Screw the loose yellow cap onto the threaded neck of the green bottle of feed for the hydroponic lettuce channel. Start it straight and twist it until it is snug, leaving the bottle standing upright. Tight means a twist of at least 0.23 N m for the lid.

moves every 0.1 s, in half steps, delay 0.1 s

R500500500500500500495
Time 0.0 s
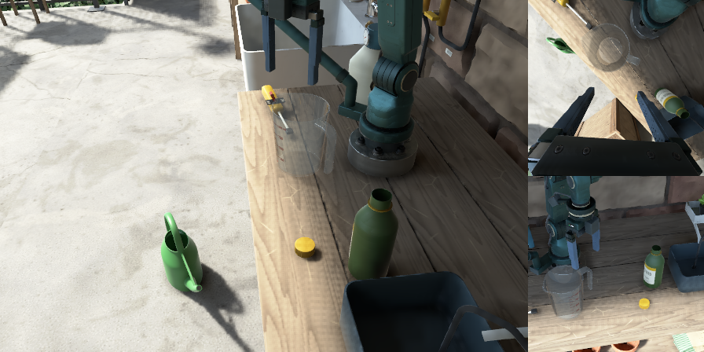C538 R507580418500600500578500437080

R501508492500492500500
R502520478500480500492
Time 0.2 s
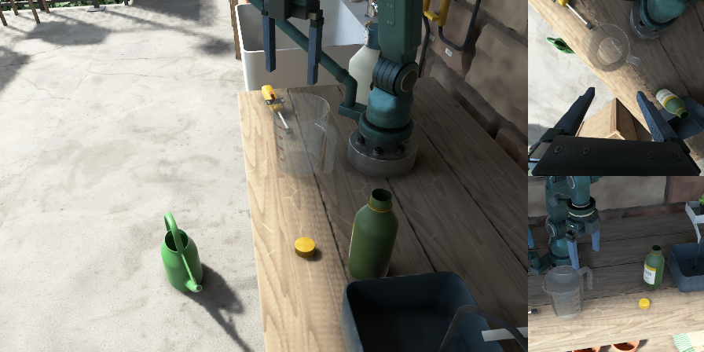C538 R507580418500600500578500437075

R505540452500456500500
R507562426500428500496
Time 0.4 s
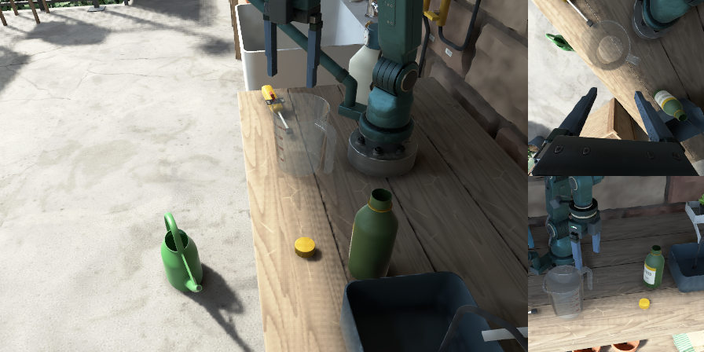C538 R507582416500600500582500443070

R510578408500404500500
R512588399500388500495
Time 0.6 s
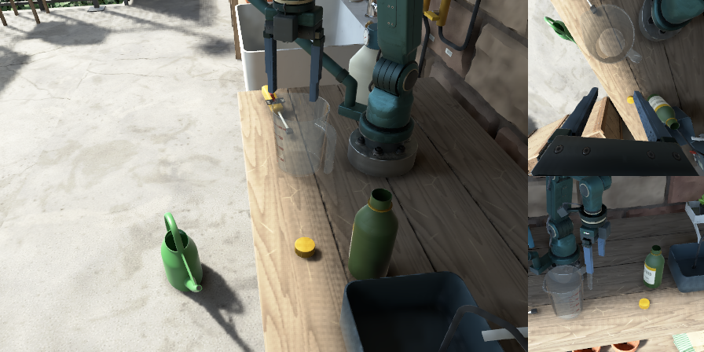C538 R508587410500600500593500462066

R513594397500382500500
R511598396498378500500
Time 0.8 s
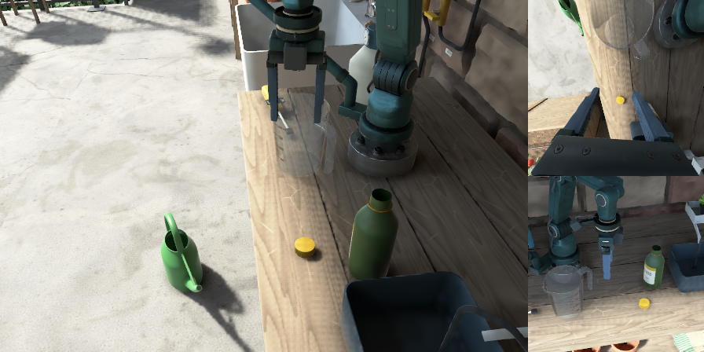C538 R509595401500600501600500494061

R510602400498376500500
R509606406498376500500
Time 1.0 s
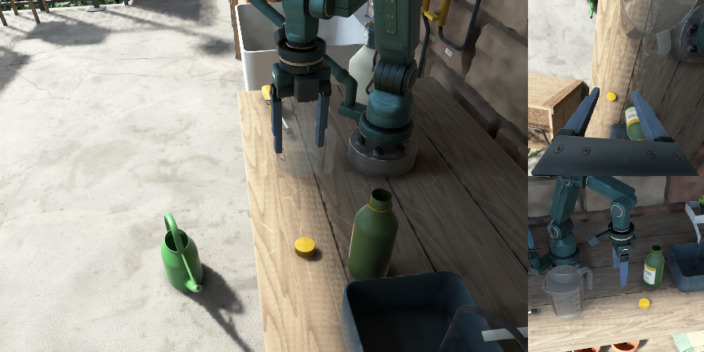C538 R510603392500600501595500530061

R509610414498384500500
R508612422498398500500
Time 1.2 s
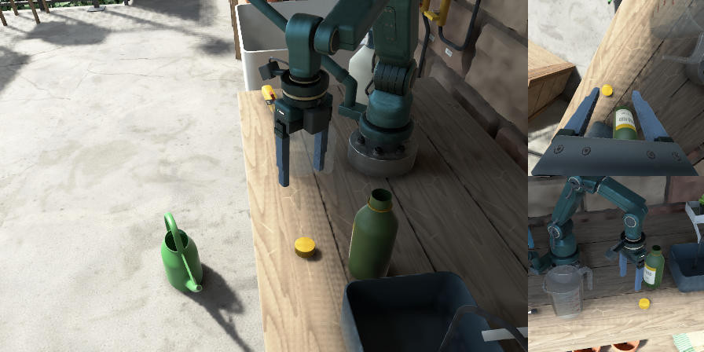C538 R511612384500600501578499562061

R507602436498422500500
R504582454498450500500
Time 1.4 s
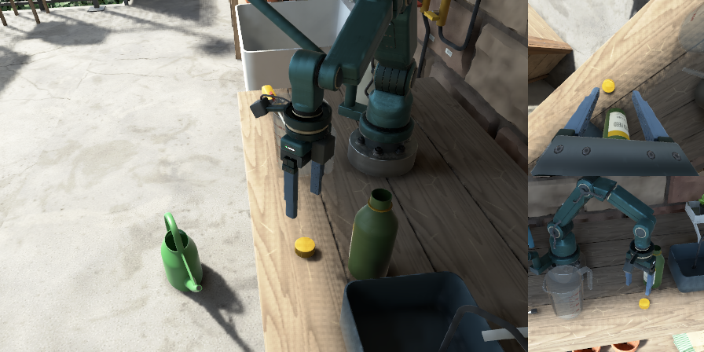C538 R511622378500600501557499582061

R503552474498474500500
R500526488
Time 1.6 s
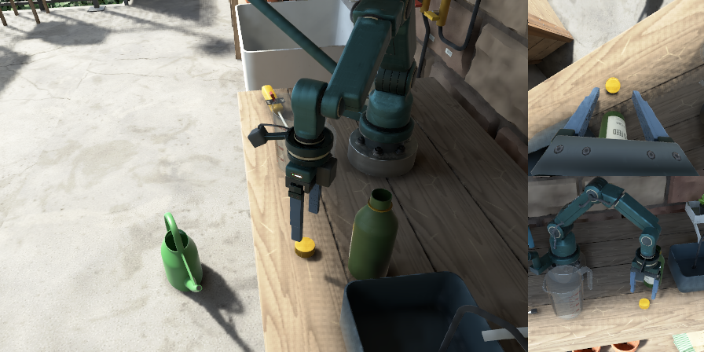C538 R512629374500600501545499589061

hold
hold
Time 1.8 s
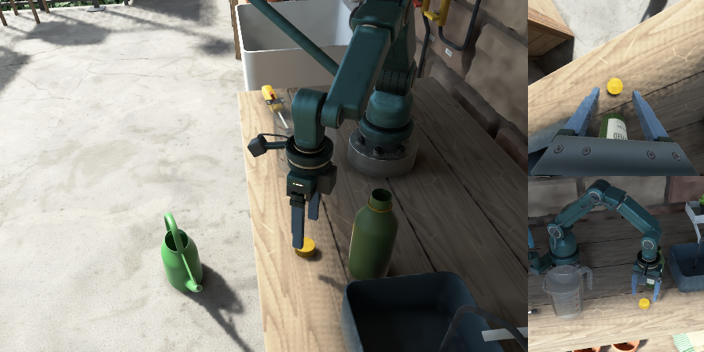C538 R512631373500600500543500591061

hold
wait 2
R500512500
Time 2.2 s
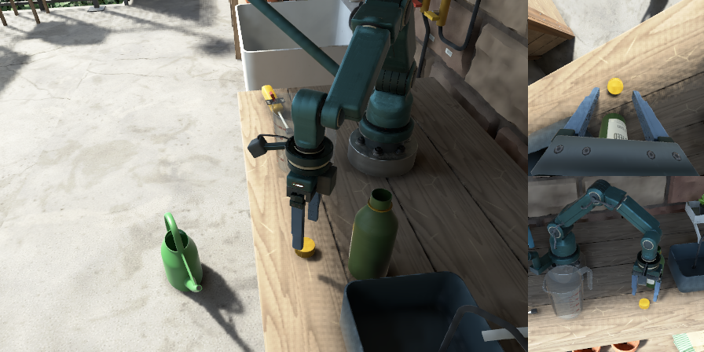C538 R512631373500600500543500590061

R498526500
R498542498
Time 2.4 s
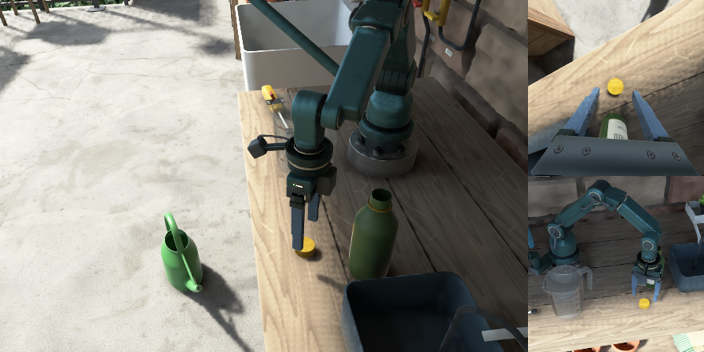C538 R512632373500600500543500590061

R498550498
R500546498
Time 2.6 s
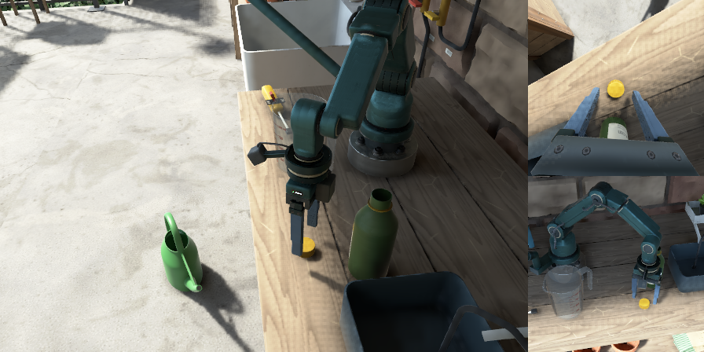C538 R512636373500600500543500590061

R500536500
R500520500
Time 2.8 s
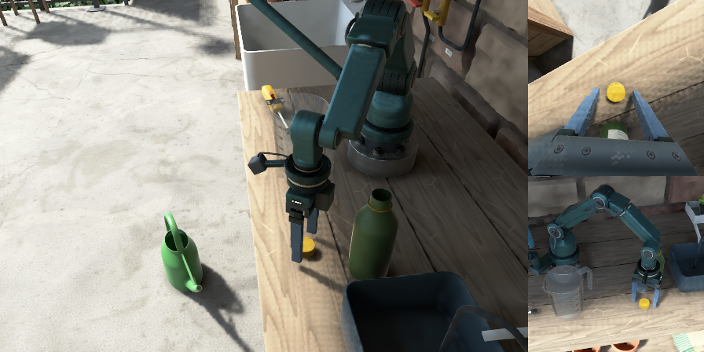C538 R512640373500600500543500590061

hold
hold
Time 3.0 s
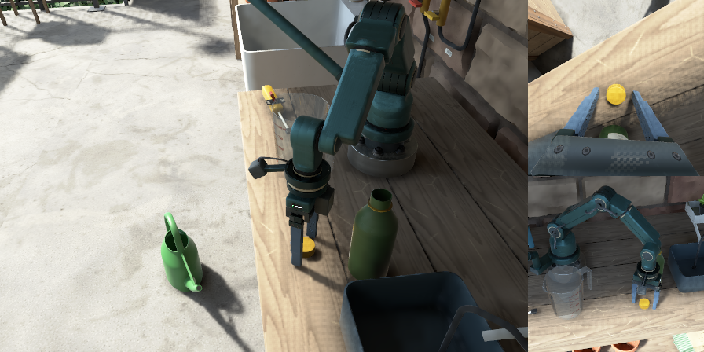C538 R512641373500600500543500590061

R500500500500500500460
R500500500500500500460
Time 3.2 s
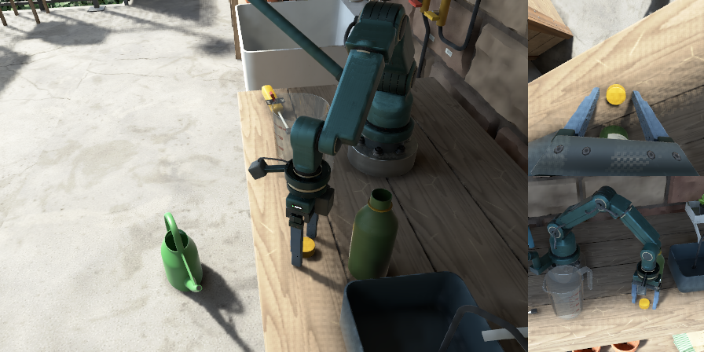C538 R512641373500600500543500590052

R500500500500500500460
R500500500500500500490
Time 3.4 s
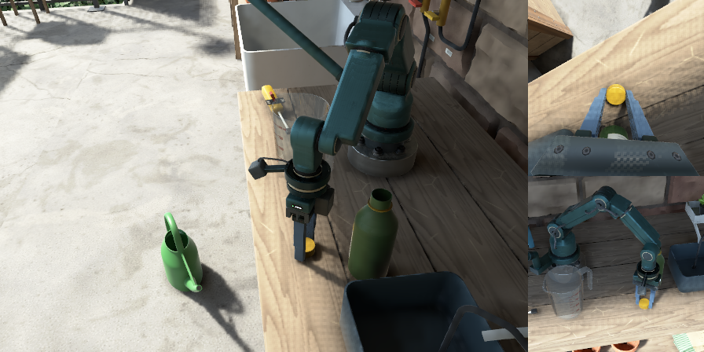C538 R512641373500600500543500590034

R500500500500500500490
R500500500500500500490
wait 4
R500482500500498500500
R502462498500492500500
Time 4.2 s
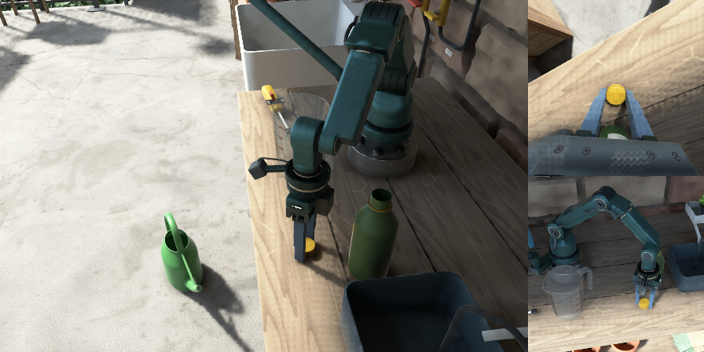C538 R512641373500600500543500590034

R505428497500476500500
R509402497500458500500
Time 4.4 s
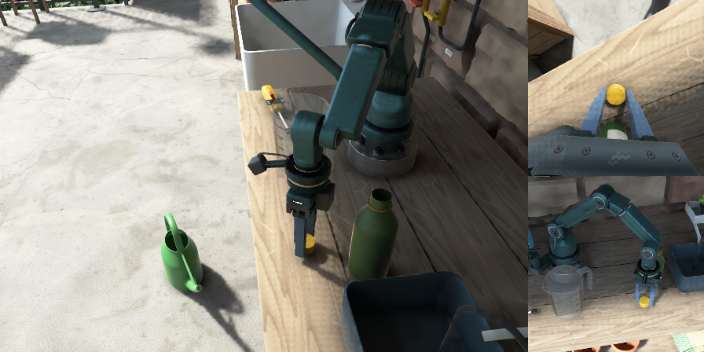C538 R512638373500600500540500592034

R511380496500434500500
R517370497500418500500
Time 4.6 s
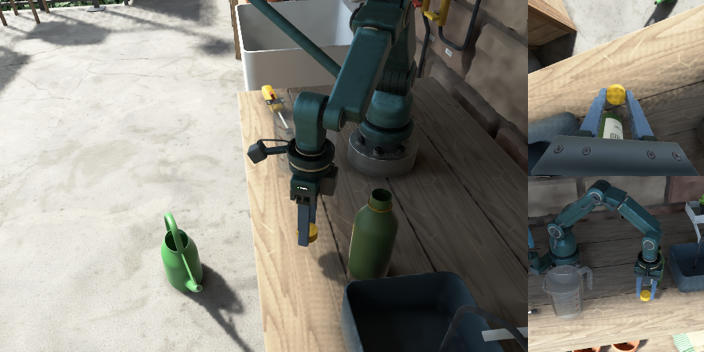C538 R513626372500600500523500597034

R521366494500406500500
R530366493500398500500
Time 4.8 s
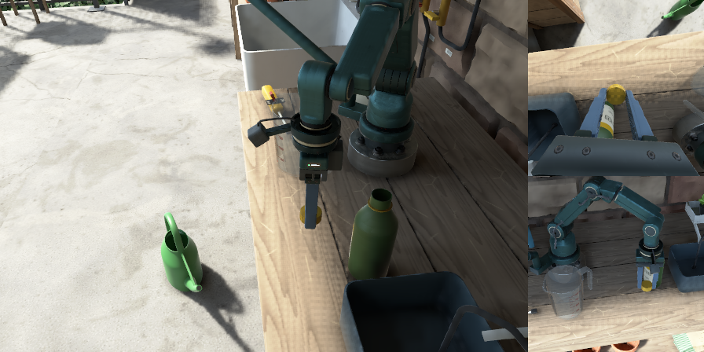C538 R514618372500600500503500600034

R547376486500390500500
R568392482500384500500
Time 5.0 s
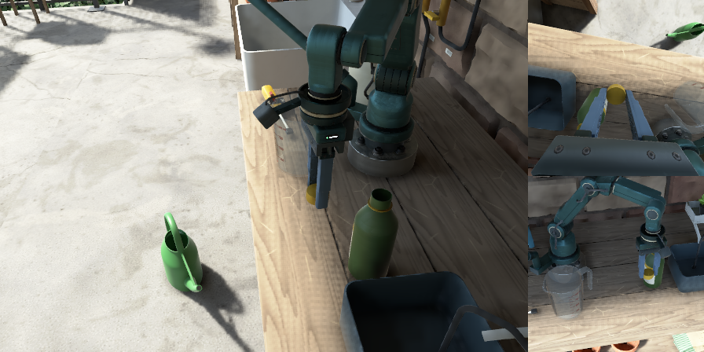C538 R516606371500600500473500596034

R592420474502380498500
R603448472502384498500
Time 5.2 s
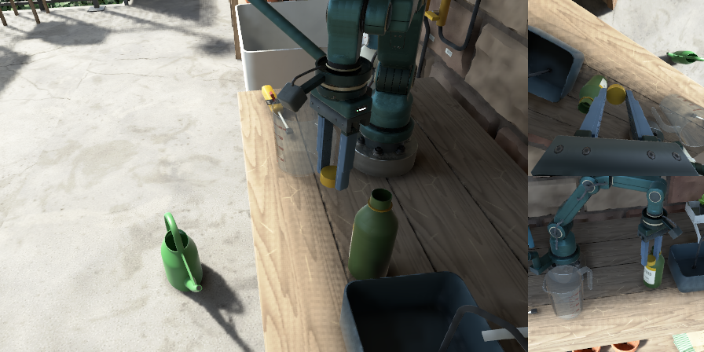C538 R522597370499600499442500582034

R592476474500406498500
R573492481500434498500
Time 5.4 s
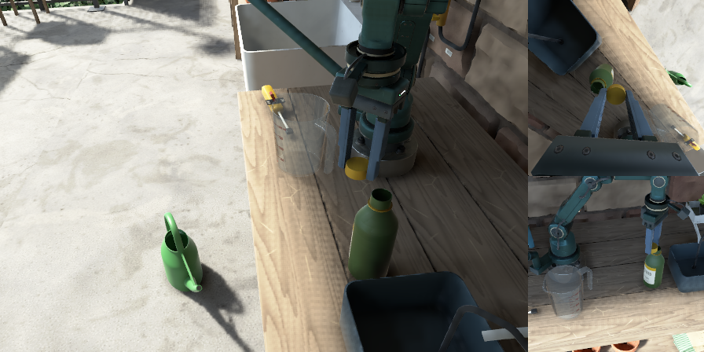C538 R531593367499600500418499558034

R543500487500464498500
hold
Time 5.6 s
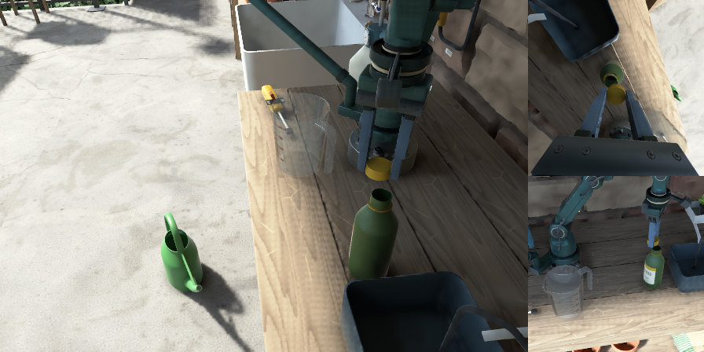C538 R537592366500600500409500542034

hold
hold
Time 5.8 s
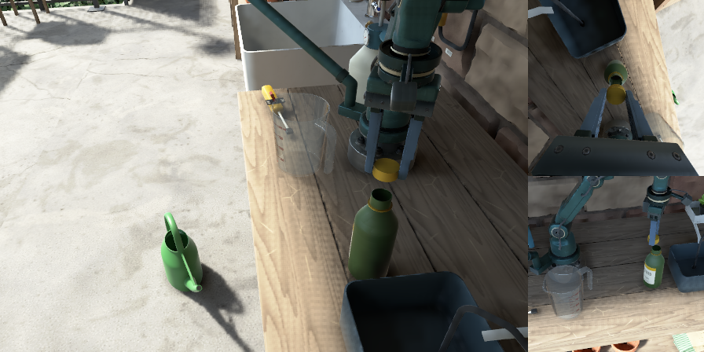C538 R539592365500600500408500538034

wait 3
R497510491
R495522483
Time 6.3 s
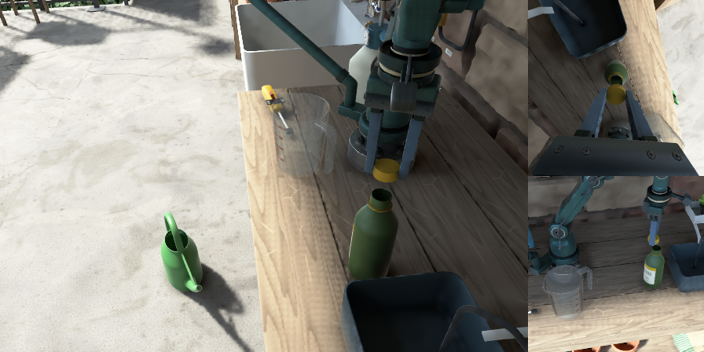C538 R539592365500600500408500538034

R493534481
R495540485
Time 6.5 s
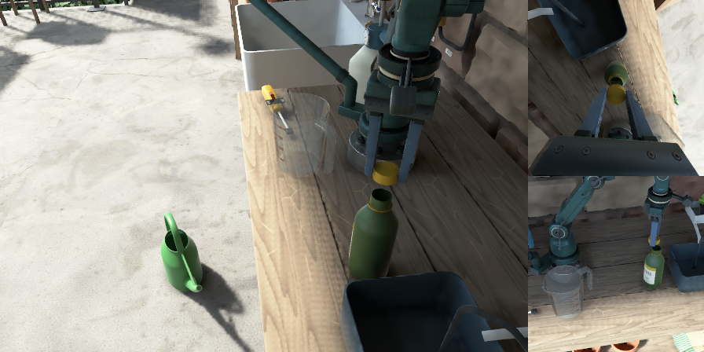C538 R538595364500600501408500538034

R497538491
R498532498
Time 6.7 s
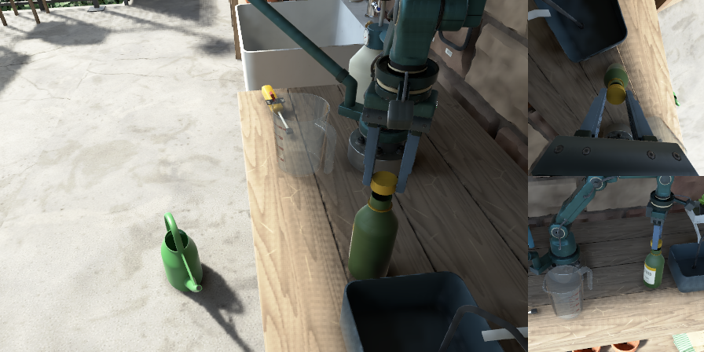C538 R538597362500600500408500538034

R500524500
R500518500498504500500
